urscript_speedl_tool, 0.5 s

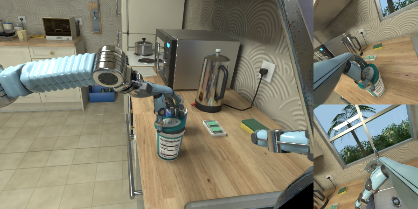R 178 111 156, -1 45 89, 100 1 1, 108, tips 16 23 126, 25 155 127, 7 155 127, -11 156 122, -28 156 103. L 46 306 504, 14 98 -17, -65 -4 -76, 91, tips 20 -51 131, 25 -158 127, 6 -159 126, -11 -156 122, -28 -156 103. Camera 438, 2 45 89, 100 -5 0

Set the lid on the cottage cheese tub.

speedl(in_tool([0.000, 0.000, 0.000, 0.00, 0.00, 0.00]), a=5) # right
rq_move(0) # right
set_thumb([0.000, 0.000, 0.000]) # right
set_index([0.000, 0.000, 0.000]) # right
set_middle([0.000, 0.000, 0.000]) # right
set_ring([0.000, 0.000, 0.000]) # right
set_little([0.000, 0.000, 0.000]) # right
speedl(in_tool([0.024, 0.000, 0.014, 0.00, -0.19, -0.01]), a=5) # left
rq_move(75) # left
set_thumb([0.000, 0.000, 0.000]) # left
set_index([0.000, 0.000, 0.000]) # left
set_middle([0.000, 0.000, 0.000]) # left
set_ring([0.000, 0.000, 0.000]) # left
set_little([0.000, 0.000, 0.000]) # left
